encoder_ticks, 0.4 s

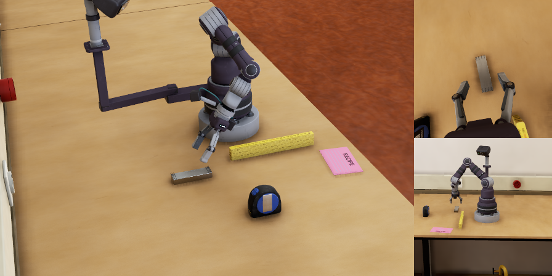R joints 33 47 44 118 68 10 -112, 221 -142 74, 0 -57 -82, -100 -1 0, 60. Camera 1655 -500 929, -85 22 -49, 28 96 -5
2426,2588,2554,3392,2817,2159,770,60

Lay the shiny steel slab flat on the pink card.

2411,2616,2532,3385,2821,2131,785,60
